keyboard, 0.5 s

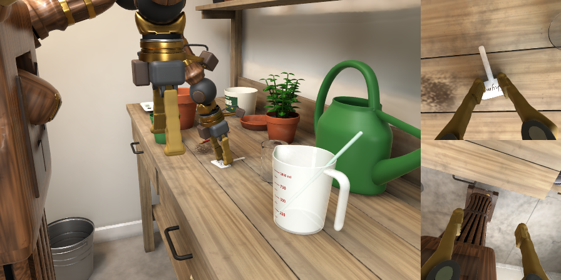R -72 171 528, 0 100 0, 33 0 -94, 100. L 37 369 937, 27 95 15, 49 0 -87, 26. Camera 388, 0 32 95, 100 1 0

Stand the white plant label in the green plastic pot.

L> a78 w22
